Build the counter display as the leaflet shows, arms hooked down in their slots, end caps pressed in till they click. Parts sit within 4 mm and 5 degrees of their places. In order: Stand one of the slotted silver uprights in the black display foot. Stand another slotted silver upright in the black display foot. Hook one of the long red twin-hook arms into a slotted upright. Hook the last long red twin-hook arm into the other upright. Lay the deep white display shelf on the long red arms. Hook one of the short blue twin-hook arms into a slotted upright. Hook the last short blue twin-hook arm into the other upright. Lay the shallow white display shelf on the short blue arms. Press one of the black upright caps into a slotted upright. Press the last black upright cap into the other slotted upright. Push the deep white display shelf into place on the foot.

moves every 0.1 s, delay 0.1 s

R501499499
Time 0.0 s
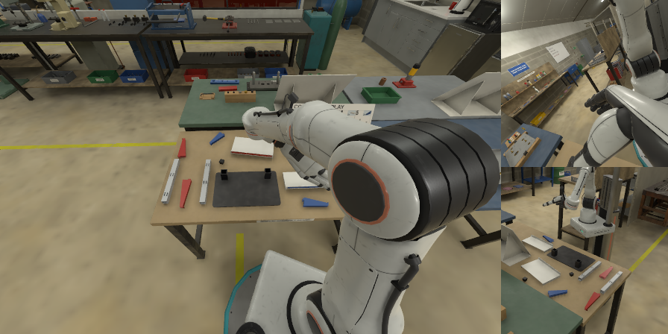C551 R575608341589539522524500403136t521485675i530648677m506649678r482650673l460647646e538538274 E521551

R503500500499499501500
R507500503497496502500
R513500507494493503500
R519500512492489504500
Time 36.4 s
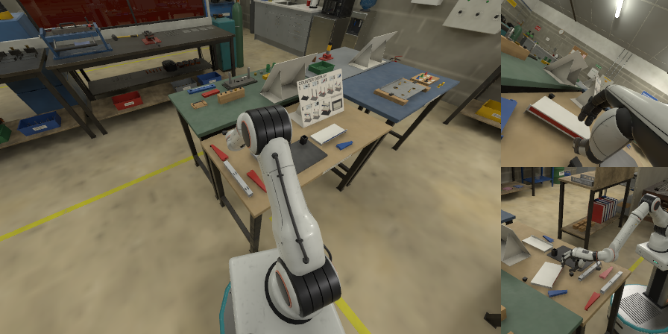C549 R519663454533586538556450566038t521537676i534596678m509596678r486557594l470555585e508554330 E489549

R502500461487509508500
R503501462487509508500
R504501462487509508500
R504502462486509508500
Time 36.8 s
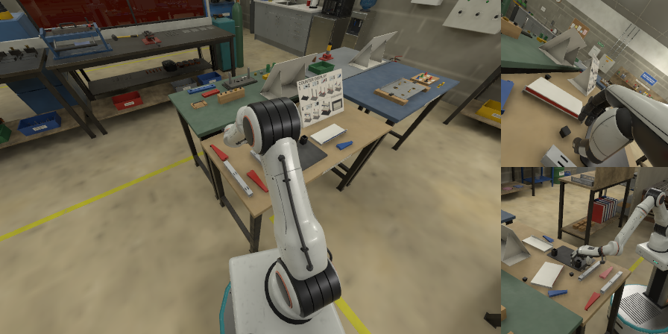C549 R519664436525595520570468564038t521537676i534596678m509596678r486557594l470555585e510547323 E489549

R505504464486508509500
R506506467487508509500
R507506472488507507500
R506506477489506506500
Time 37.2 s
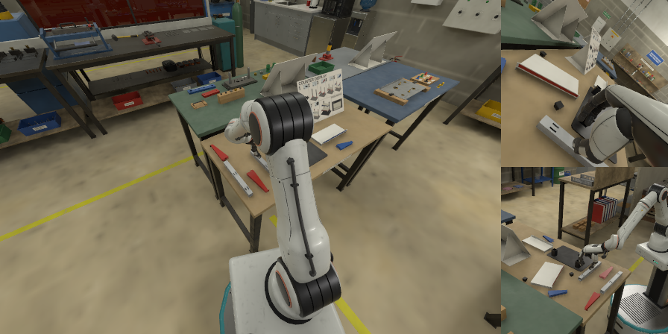C549 R520667420514599500580489559038t521537676i534596678m509596678r486557594l470555585e513543319 E489549

R505505484492505504500
R503503490495503503500
R502501495
R502500498498501500500
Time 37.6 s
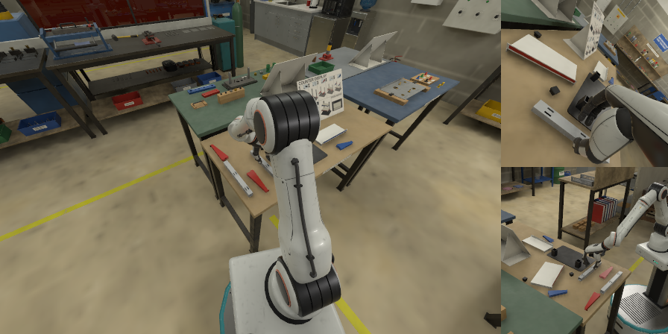C549 R521669414508599490584499555038t521537676i534596678m509596678r486557594l470555585e514542319 E489549

hold
hold
hold
R501501499
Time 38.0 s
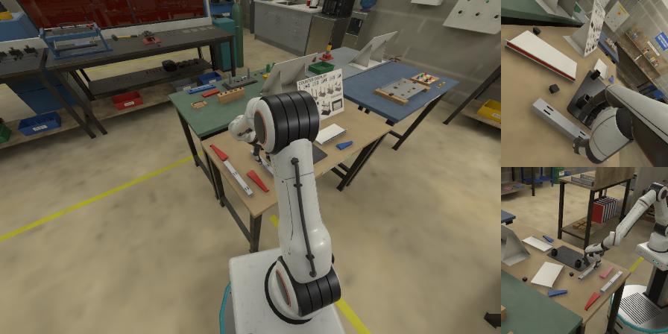C549 R521669414508599489584500554038t521537676i534596678m509596678r486557594l470555585e514543319 E489549

R501503500499500500500
R501504500499500499500
R501504500499500499500
R501505499
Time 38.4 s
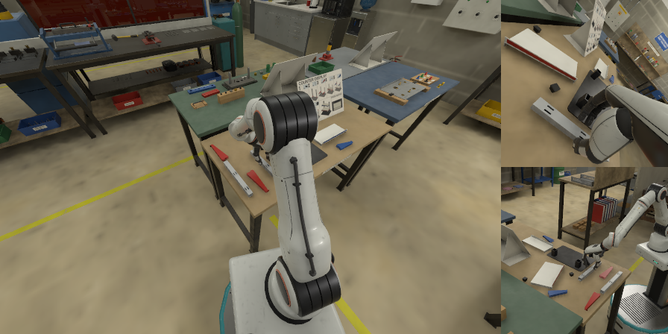C549 R521671414509599487584500554038t521537676i534596678m509596678r486557594l470555585e513544321 E489549

R501504499
R501504499
R500504499
R500505499
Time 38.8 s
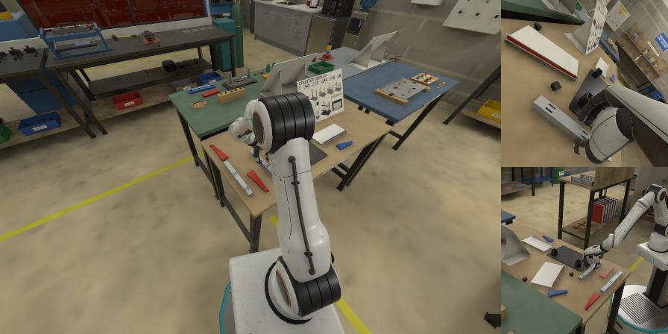C549 R521673414509599487584500554038t521537676i534596678m509596678r486557594l470555585e513545322 E489549

R500504499
R501504499
R501505499
R501505499
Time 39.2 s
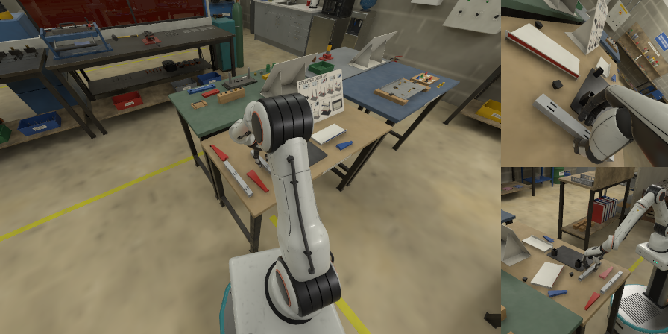C549 R521675414509599487584500554038t521537676i534596678m509596678r486557594l470555585e513546323 E489549

R501504499
R501503499
R500503499
R500503499
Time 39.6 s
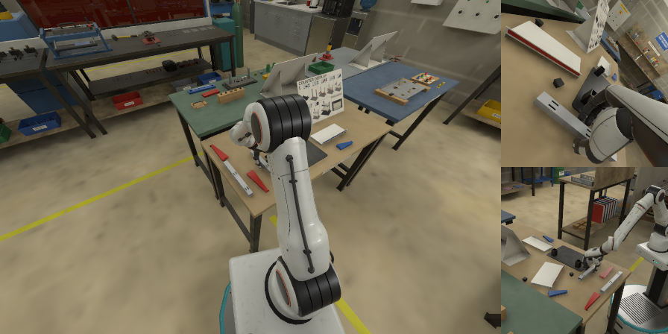C549 R521677414509599487584500554038t521537676i534596678m509596678r486557594l470555585e513547324 E489549

R500502500
R501502500
R501503499
R500499499
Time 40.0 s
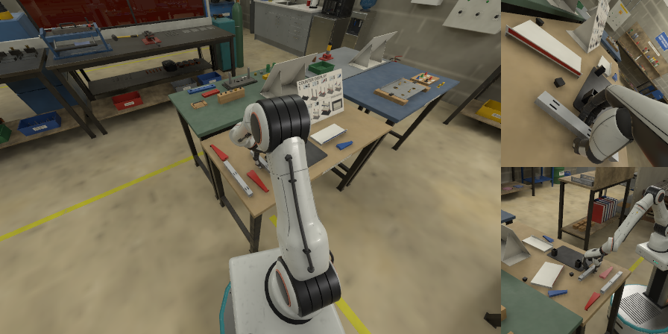C549 R521678414509599488584499554037t521537676i533595678m509596678r486557594l470555585e512547324 E489549

hold
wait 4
R501499499
R501498499t500502500i500498500m500498500
Rt500508500i500492500m500492500
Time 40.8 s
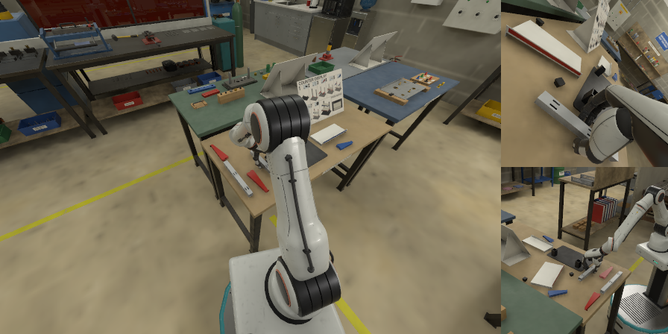C549 R521678414509599487584500554037t521537676i534596678m509596678r486557594l470555585e512547324 E489549

Rt500511500i500488500m500488500
Rt500507500i500493500m500494500
Rt501506498i499498498m500498498r500500499l501500499
Rt502519493i498493496m499493495r500500496l501501496
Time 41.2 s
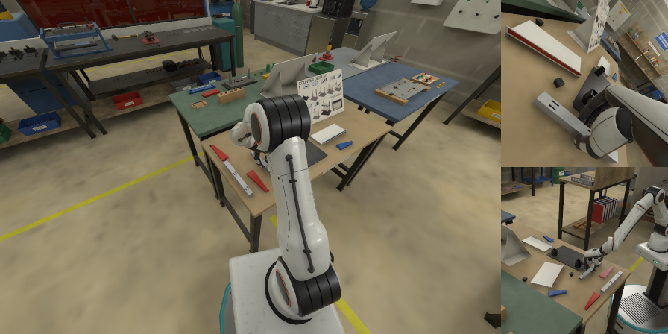C549 R521678414509599487584500554022t521545677i534588678m509588678r486557593l470555585e512547324 E489549

Rt503532487i498486494m499487493
Rt503532488i498484495m499486494r500500496l501501496
Rt503532488i498483495m499484494r500500496l501501496
Rr500500496
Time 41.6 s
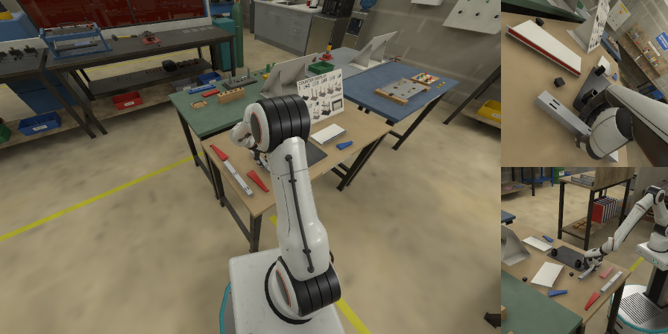C549 R521678414509599487584500554019t522548675i534588677m509588677r486557588l470557579e512547324 E489549

Ri497483494m499484493r500501496l500501497
Rr500501496l500501497
hold
Rr499501497l500501497
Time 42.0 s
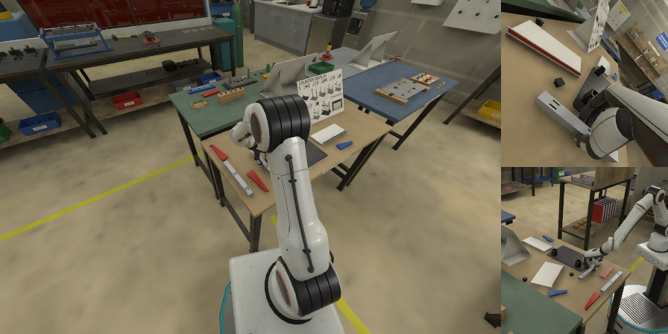C549 R521678414509599487584500554019t521547676i533587677m509587677r486558583l470558575e512547324 E489549

R501497499
R501495499r499502498
R501490499
R501486500502500500500
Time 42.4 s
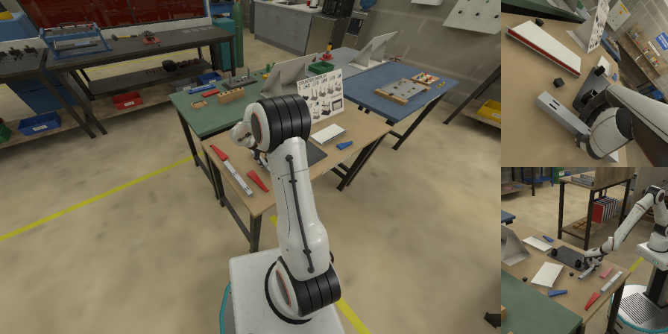C549 R521676413509599487584500554019t521547676i533587677m509587677r486559581l469559573e513546323 E489549

R501482501505501500500r500502498l500501499
R502479501508501500500
R504478503512501500500
R505480503515500500500
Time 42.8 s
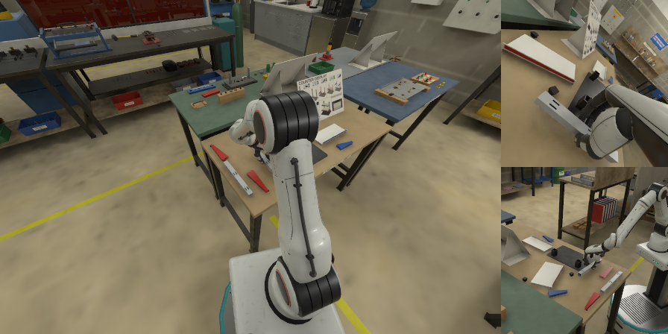C549 R522669415509600499585493553019t521547676i533587677m509587677r486561579l469560572e514541317 E489549

R505482503517500501500
R505482503517500502500
R506481503518499503500
R507481502518499503500
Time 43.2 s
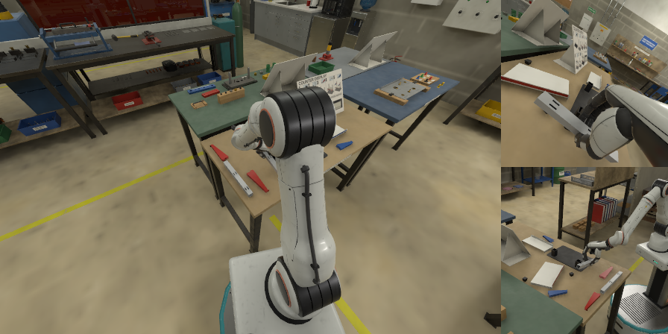C549 R524661419507597525584481550019t521547676i533587677m509587677r486561579l469560572e517536309 E489549

R507480502518499504500
R507480503518498505500
R507480503517498505500
R508480502517497506500
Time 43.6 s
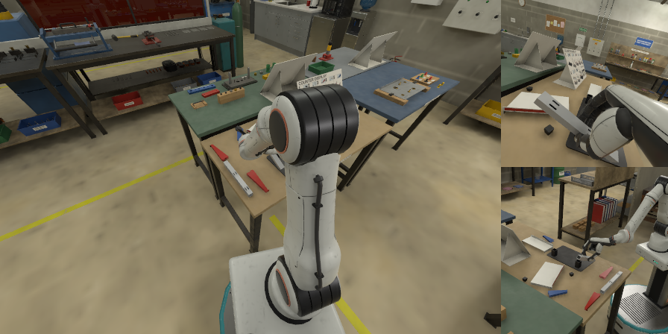C549 R527653422500587550584473547019t521547676i533587677m509587677r486561579l469560572e520533303 E489549

R508479502517497507500
R509479502516496508500
R509478502516496508500
R509479502516495508500
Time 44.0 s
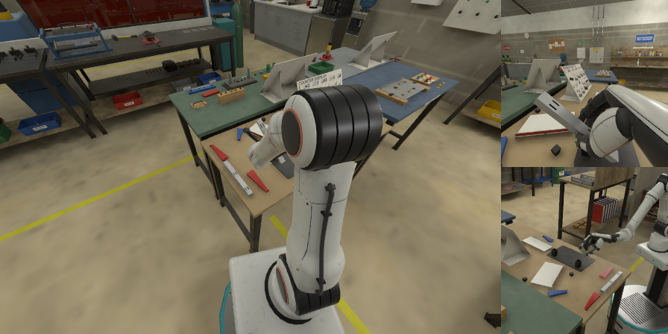C549 R529643424487571569584471545019t521547675i533587677m509587677r486561579l469560572e524531298 E489549

R508480503515494509500
R507481504514494510500
R507482504513494511500
R506485504512493512500
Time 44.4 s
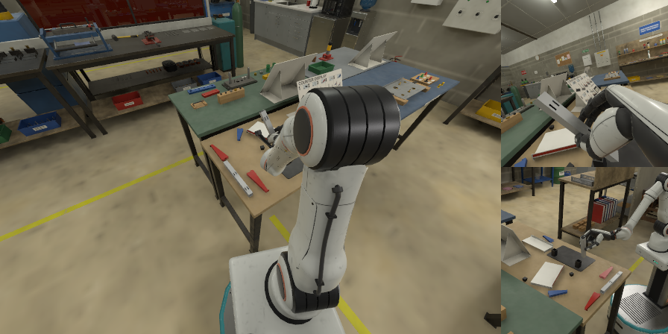C549 R531634427471552580584473547019t521547675i533587677m509587677r486561579l469560572e527530298 E489549

R506489504510493511500
R505493503509493510500
R505497502507494509500
R504501500504496507500
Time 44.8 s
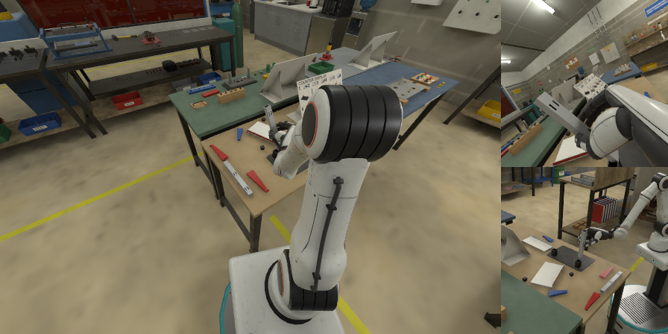C549 R532631428456536582582479553019t521547675i533587677m509587677r486561579l469560572e531532303 E489549

R503503499502498503500
R502504499501500501500
hold
hold
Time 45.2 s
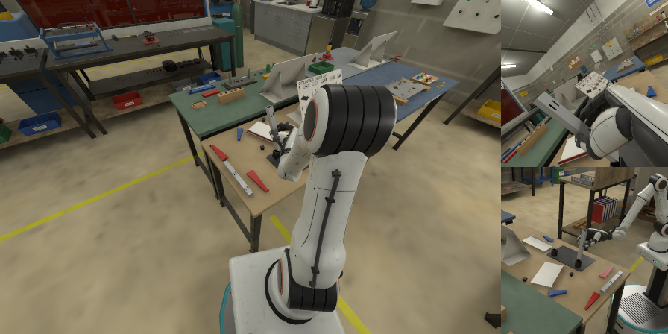C549 R532633429453533582582480554019t521547675i533587677m509587677r486561579l469560572e532534306 E489549

hold
R501499499
R500500500
R500502502500500501500
R500502502
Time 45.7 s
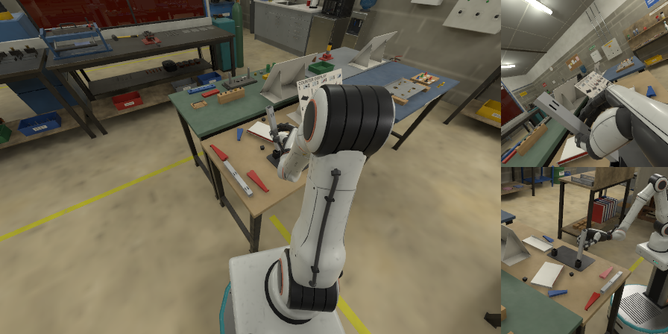C549 R532633429453533582582481554019t521547675i533587677m509587677r486561579l469560572e532534307 E489549

R500502501501501501500
R500502500
R500503499
R500503499
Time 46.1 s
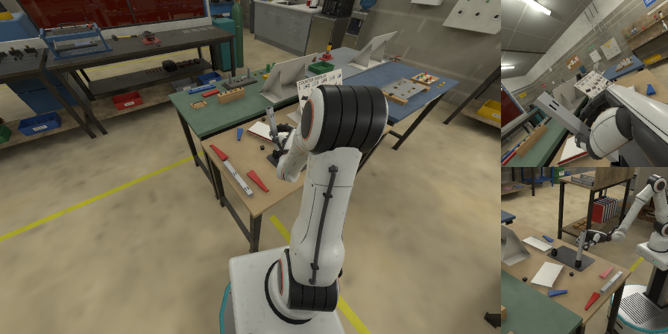C549 R532635430454532583582481553019t521547675i533587677m509587677r486561579l469560572e532535309 E489549

R500503498
R500502499
R500501499
R498500499
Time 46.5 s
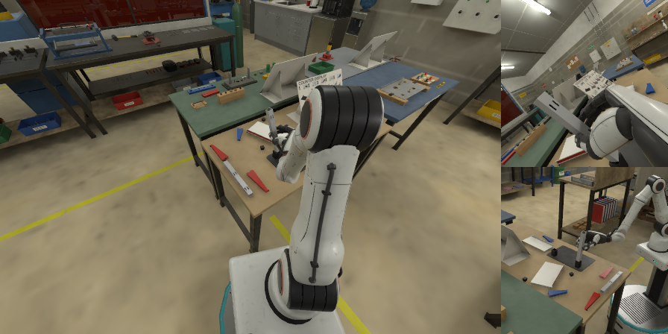C549 R532637430454532583582481553019t521547675i533587677m509587677r486561579l469560572e532536311 E489549

R497500499
R498499499500500501500
R501499499500500502500
R504500498501500504500
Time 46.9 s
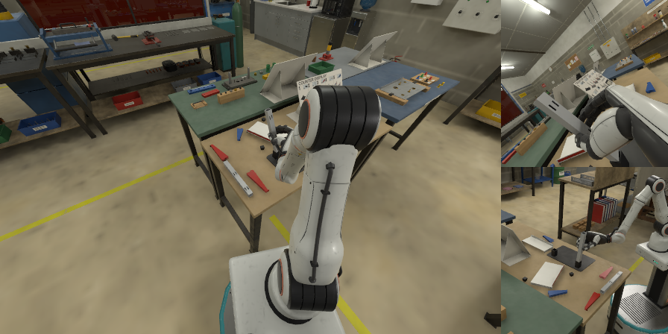C549 R531637430453531583583482553019t520547675i533587677m509587677r486561579l469560572e532536311 E489549

R506500498501500505500
R506501498501500505500
R506500498501500505500
R506501497501500505500
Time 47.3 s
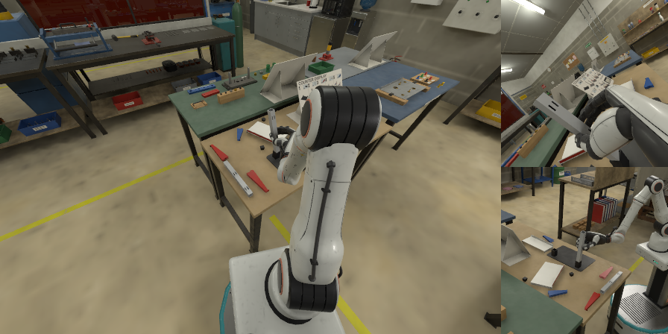C549 R533638430451526583584488553019t520547675i533587677m509587677r486561579l469560572e533537313 E489549

R506501497501500504500
R505501498501500504500
R505501498501500504500
R506501498501500504500
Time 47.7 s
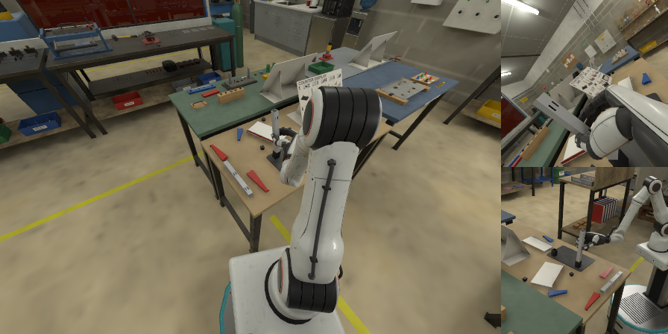C549 R536638429450522583584492553019t520547675i533587677m509587677r486561579l469560572e535538314 E489549

R506501498501500504500
R506501498501500503500
R506502498501500503500
R506502498501500504500
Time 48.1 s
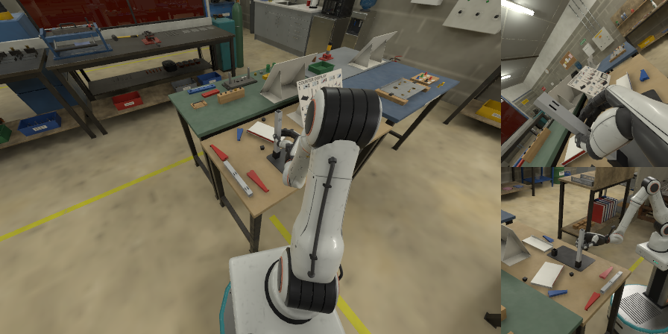C549 R538639428448518584585496553019t521547675i533587677m509587677r486561579l469560572e537540316 E489549

R505502498501500504500
R504502498501500503500
R504503498501500503500
R503504499
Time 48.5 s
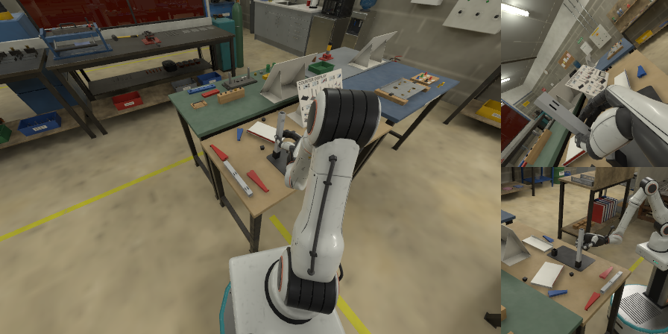C549 R540641428447514584585500553019t521547675i533587677m509587677r486561579l469560572e538541319 E489549

R502504499
R501504499
R501504499
R500504499
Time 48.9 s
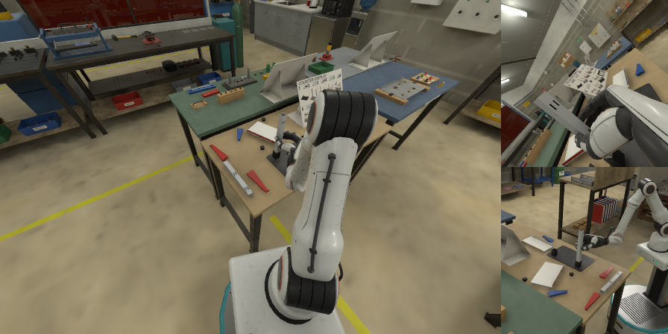C549 R540643428447514584585500553019t521547676i533587677m509587677r486561579l469560572e539543321 E489549

R500504499
R500504499
R500504499
R500504499
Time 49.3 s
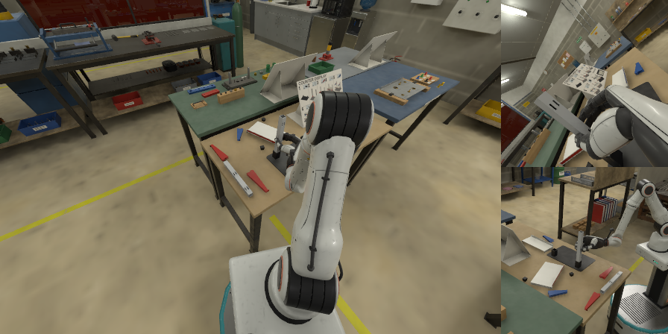C549 R540646428447514584585500553019t521547676i533587677m509587677r486561579l469560572e539545323 E489549

R501504499
R501504498
R501504498
R500504499
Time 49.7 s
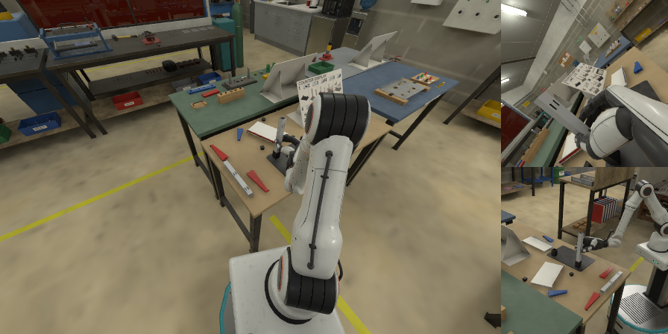C549 R540648428447514584585500553019t521547676i533587677m509587677r486561579l469560572e540546325 E489549

R500503499t503533487i498484495m499485494
R500502499
hold
hold
R500499499
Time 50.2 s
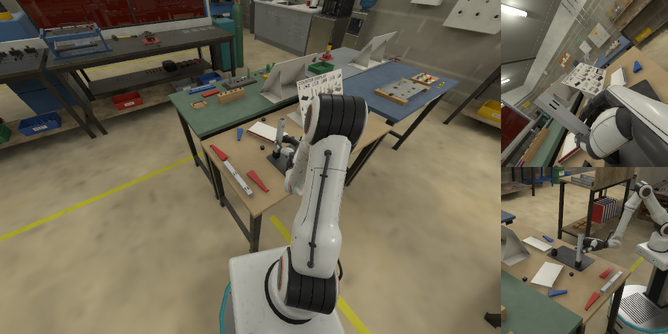C549 R540649428447514584585500553019t521547676i533587678m509587677r486561579l469560572e540547326 E489549

hold
hold
hold
R500499499
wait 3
Rt502528489i499487495m499487494
Rt501512496i499494498m500494498
Rt500499500i500501500m501500500
Rt500499500m500501500
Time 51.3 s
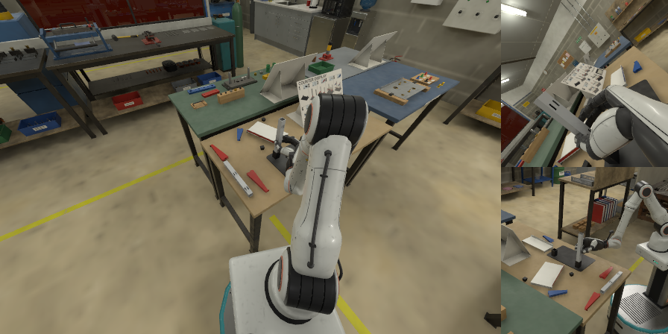C549 R540649428447514584585500553021t521545676i533588677m509588677r486561579l469560572e540547326 E489549

Rt500499500i500502500m500502500r501500500l499500500
Rt500499500i500502500m500502500
Rt500496500i500505500m500505500r500500501l500500501
Rt500494500i500505500m500505500r499496504l502498505
Rr499497509l502497508
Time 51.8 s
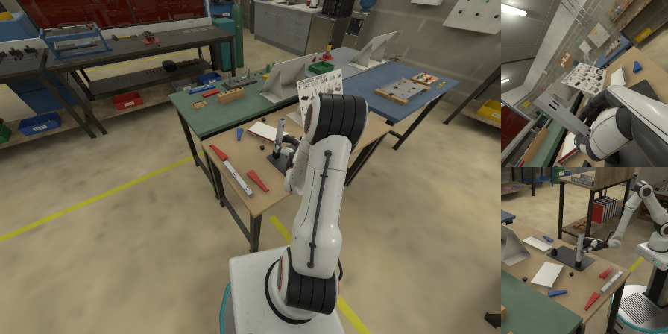C549 R540649428447514584585500553029t521542676i533592678m509592677r486561580l468560573e540547326 E489549

Rt500497501r500498506l501498504
Rl501498504
Rr500500503l501498504
Rt501500500
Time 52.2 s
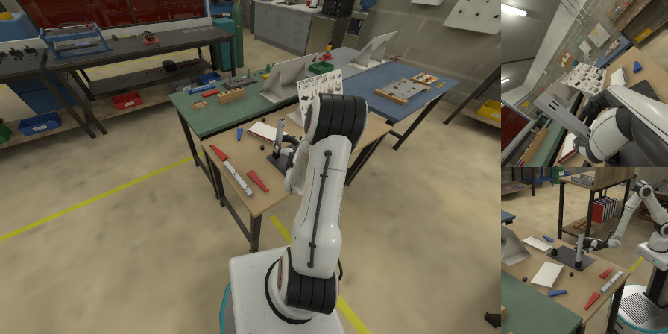C549 R540649428447514584585500553036t521537677i533594678m509595677r486558587l470556580e540547326 E489549

Rr500500503l500500503
Rr500500503l500500502
Rr500500503
Rt500499500i501502500m500502500r500500503
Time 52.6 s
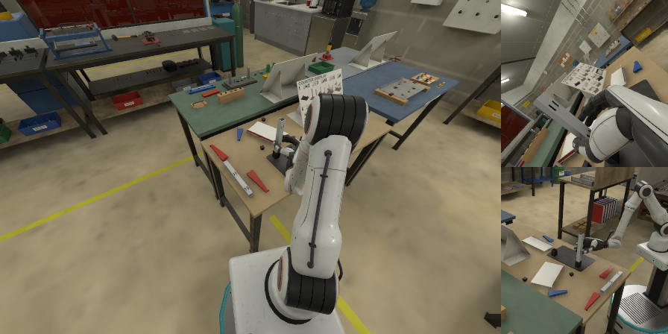C549 R540649428447514584585500553036t521538677i533594678m509595677r486557592l470555584e540547326 E489549

R502500497
R504501493
R507500488
R509497484500499499500
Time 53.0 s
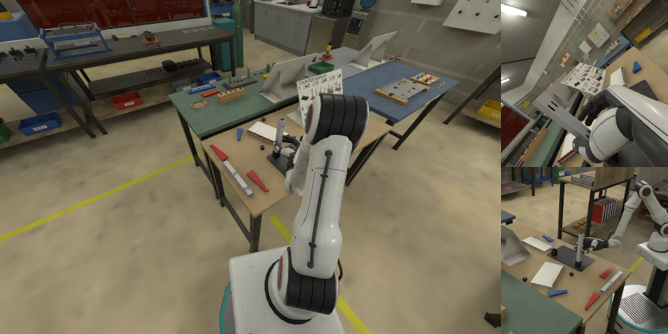C549 R541650426447514584585500553038t521537677i534596678m509596677r486557594l470555584e541547325 E489549

R508496481500495496500
R504497480500491492500
R498498480501486488500
R491499482502482484500
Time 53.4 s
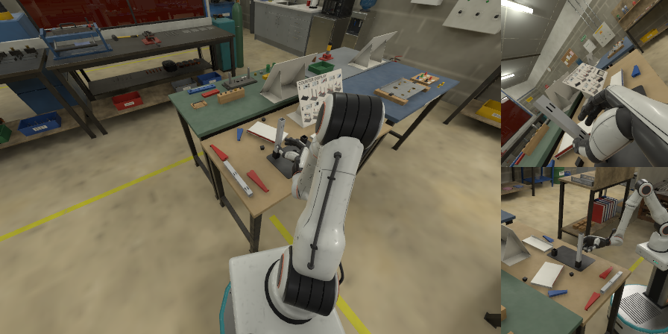C549 R543649418441519579579493561038t521537677i534596678m509597677r486557594l470555584e547545321 E489549

R486500485503480482500
R483501487504479482500
R482501489505478482500
R480501490505477481500
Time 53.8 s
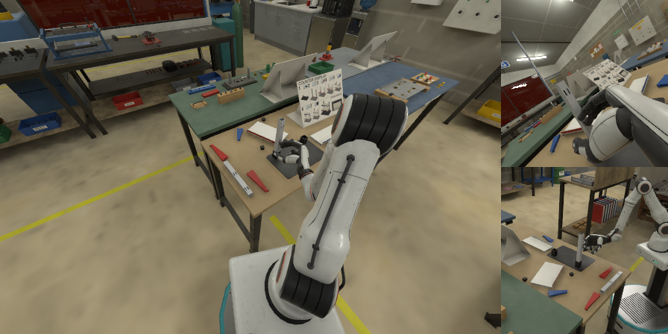C549 R535650411428534560553472580038t521537677i534596678m509597677r486557594l470555584e553544318 E489549

R479502491506477481500
R479502492507478482500
R480502493507478482500
R479502493507478482500
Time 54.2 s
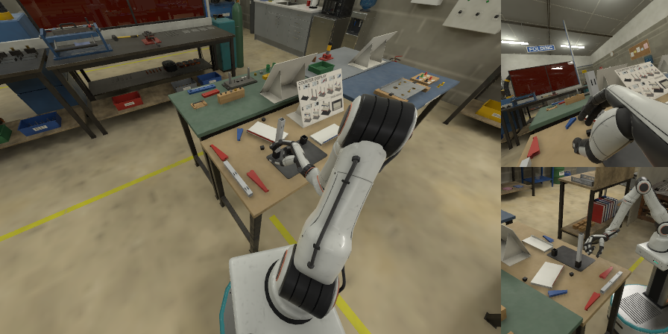C549 R526652406423551539515455588039t521537677i534596678m509597677r486557594l470555584e554544317 E489549

R478502493508478483500
R478502493508477483500
R477503493508477483500
R477503493509477484500
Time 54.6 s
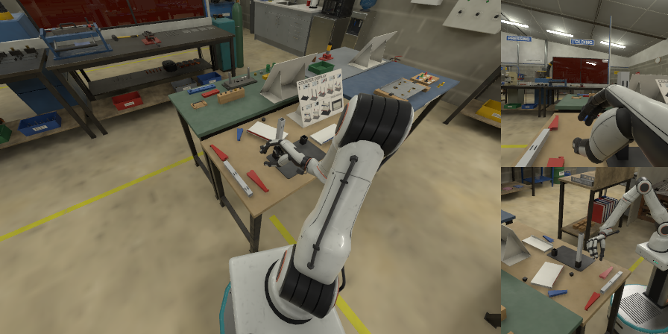C549 R517655403429567520473447580039t521537677i534596678m509597677r486557594l470555584e551544318 E489549

R477504493510477484500
R478504493509477485500
R477504493509477485500
R477505493510477485500
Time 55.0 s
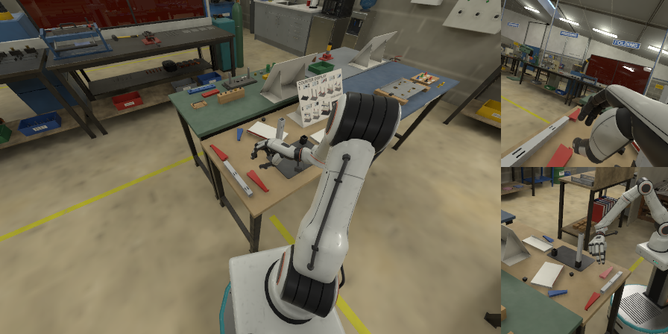C549 R508658399442581507436449557039t521537677i534596678m509597677r486557594l470555584e546544320 E489549

R477505493510477486500
R478505492509477487500
R478505492510476487500
R478506493510476487500
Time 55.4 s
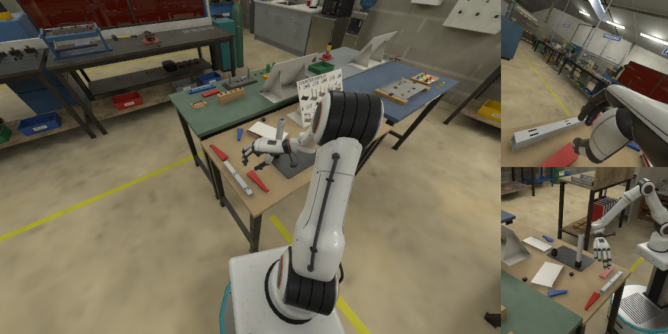C549 R499661396460591502411460523039t521537677i534596678m509597677r486557594l470555584e539544321 E489549

R478506493510476487500
R479507492509476488500
R479507492509475488500
R479507492509475488500
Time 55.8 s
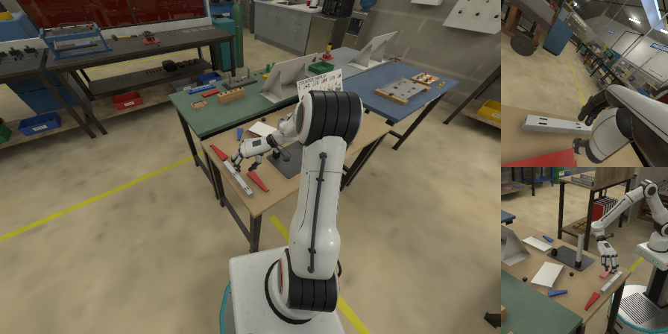C549 R491665393477597504404478483039t521537677i534596678m509597677r486557594l470555584e531544323 E489549

R481506493508478490500
R484504495507481492500
R489503496505486494500
R492501497504491496500
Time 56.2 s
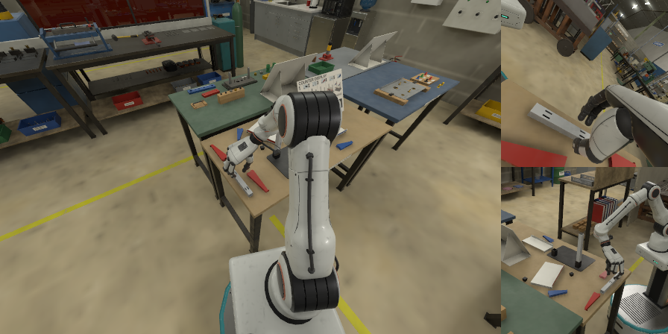C549 R484668392490599510413496451039t521537677i534596678m509597677r486557594l470555584e524545323 E489549

R496501498502495498500
R499499499
R501499499500500500500
hold
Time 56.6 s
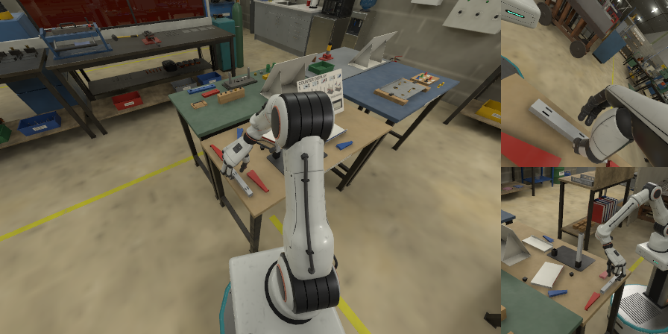C549 R483669391493599512416500446039t521537677i534596678m509597677r486557594l470555584e522544323 E489549

hold
R501501500
R501503500
R500504501
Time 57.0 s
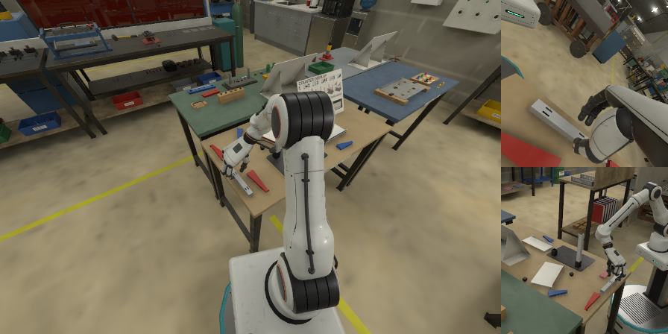C549 R483669391493599512416500446039t521537677i534596678m509597677r486557594l470555584e522545324 E489549

R500503501
R501504500499500500500
R501504500
R500504500
